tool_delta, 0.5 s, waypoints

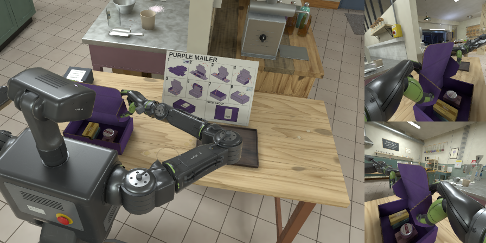R -212 876 966, -73 67 13, -32 -50 80, 55, tips 15 12 125, 24 83 125, 6 82 125, -10 40 66, -22 39 60. L -399 874 1007, 72 67 -16, -61 50 -62, 55, tips 15 -12 125, 24 -82 125, 6 -82 125, -10 -40 66, -22 -39 60. Base. Camera 1051, 3 70 71, 100 -5 0

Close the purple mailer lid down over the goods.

R500467525503498492498t501501500i500496500r500500500l501500500 L499533526497499508499t501499500i500500500m500500500r500500500l500500500 B500500500
